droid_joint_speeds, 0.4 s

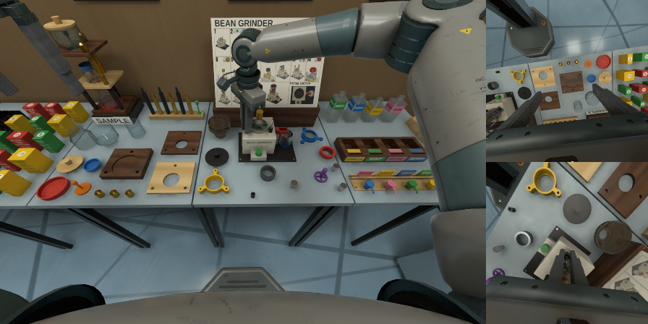R joints 105 15 -108 90 -75 76 -49, 623 -19 112, 0 0 -100, 87 50 0, 14. L joints 130 64 -99 107 -64 111 -134, 479 408 351, 0 0 -100, 0 100 0, 128. Torso joints 676. Base. Camera 131 1 544, 61 -1 -79, -1 -100 0

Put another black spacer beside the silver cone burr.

[0.00, 0.00, 0.00, 0.00, 0.00, 0.00, 0.00, 0.78, 0.00, 0.00, 0.00, 0.00, 0.00, 0.00, 0.00, 0.00, 0.000, 0.000, 0.000, 0.000]
